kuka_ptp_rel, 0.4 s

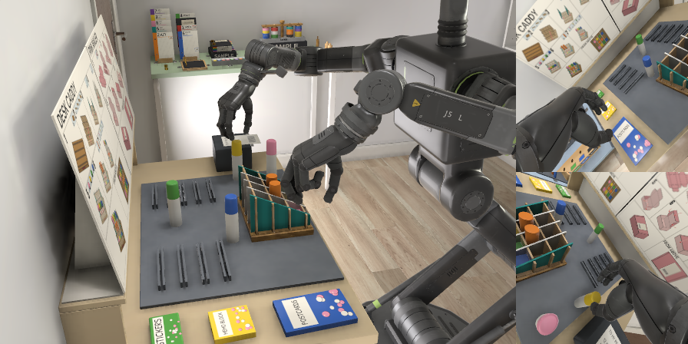R joints 73 56 -59 111 71 -72 21, 502 -207 157, 0 0 -100, 86 50 -1, 42, tips 15 18 124, 24 76 126, 6 75 125, -10 40 66, -21 39 60. L joints 126 79 -105 115 88 -67 23, 451 338 240, 0 0 -100, -97 26 0, 36, tips 15 -21 125, 24 -72 125, 7 -72 126, -10 -40 66, -22 -39 59. Torso joints 254. Base. Camera 693 1106 676, -17 -88 -44, -98 19 -2

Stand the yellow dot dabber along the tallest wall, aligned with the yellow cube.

R: PTP_REL {A1 -1.34, A2 1.06, A3 0.09, A4 -0.55, A5 0.07, A6 1.50, A7 -1.51}
R: GRIP(42.3)
L: PTP_REL {A1 0.02, A2 0.05, A3 0.02, A4 0.08, A5 -0.01, A6 -0.04, A7 0.04}
L: GRIP(36.4)
